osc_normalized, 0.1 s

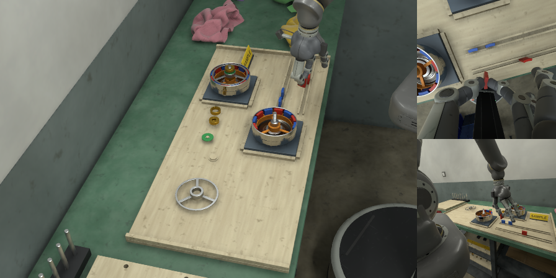R 467 100 134, 6 -6 -100, 8 -99 6, 2, tips 0 -15 175, 30 98 175, 0 11 177, -30 98 175. Camera -224 1376 1174, 49 -56 -67, -78 -62 -6

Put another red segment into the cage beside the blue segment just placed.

[-0.062, 0.169, -0.001, 0.007, -0.013, 0.301, 1.00, 0.000, 0.000, 0.000, 0.000, 0.000, 0.000, 0.000, 0.000, 0.000, 0.000, 0.000, 0.000]
